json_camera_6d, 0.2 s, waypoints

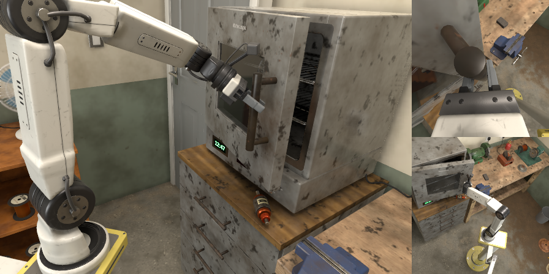R 128 -77 680, 80 60 11, -20 43 -88, 22. Camera 610, 3 -89 -45
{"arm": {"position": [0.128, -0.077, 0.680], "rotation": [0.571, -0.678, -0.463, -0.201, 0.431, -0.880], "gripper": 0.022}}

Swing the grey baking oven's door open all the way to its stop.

{"arm": {"position": [0.076, -0.075, 0.673], "rotation": [0.562, -0.629, -0.537, -0.344, 0.412, -0.844], "gripper": 0.000}}
